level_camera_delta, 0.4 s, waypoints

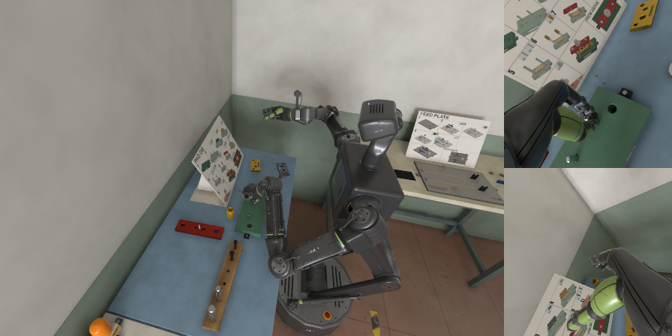R 102 576 1079, -95 31 -3, 3 18 98, 96, tips 15 -12 123, 21 106 124, 4 106 125, -13 107 122, -28 104 102. L 55 848 732, 1 100 0, 73 -1 -68, 0, tips 15 -38 124, 23 -50 125, 6 -55 125, -10 -42 57, -22 -41 52. Base. Camera 1758, 4 66 75, 100 -6 0

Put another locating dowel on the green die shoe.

R500500500500500500500 L500514500500500500501t499494498i499503499m500505498r500500500l500500500 B500500500
